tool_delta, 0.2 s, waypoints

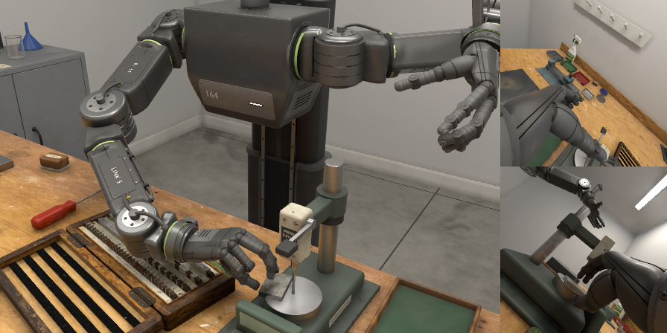R 16 452 572, 71 63 -31, 58 -77 -25, 28, tips 12 18 104, 20 59 106, 5 58 105, -8 34 53, -19 33 48. L 203 184 546, -90 42 -14, -27 -27 93, 81, tips 13 10 103, 18 -89 104, 3 -89 105, -11 -90 102, -24 -88 86. Camera 525, 0 43 90, 100 0 0

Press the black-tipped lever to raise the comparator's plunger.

R504501480502500500499t500502500i500500500m500500500r500500502l501500501 L500500500500500500500
